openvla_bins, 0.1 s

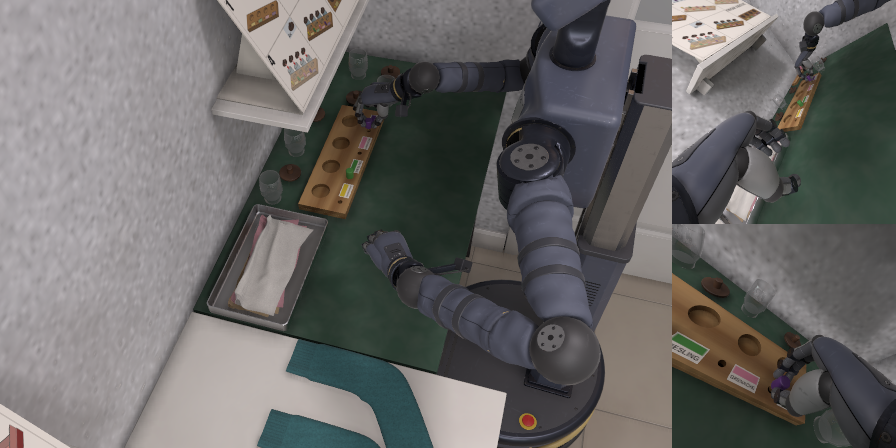R 86 -263 1868, -10 55 83, -93 -35 12, 11, tips 15 34 124, 24 59 125, 6 60 125, -10 43 56, -22 42 51. L 112 74 1477, -6 32 95, 31 91 -29, 40, tips 15 -19 124, 21 -74 125, 4 -74 126, -13 -75 122, -28 -77 110. Base. Camera 1372, -5 -61 -79

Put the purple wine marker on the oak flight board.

128 129 129 128 128 128 0 128 128 128 128 128 128 128 128 128 128 128 128 128 128 128 128 128 128 128 128 128 106 128 128 128 128 128 128 128 128 128 128 128 128 128 128 128 128 128 128
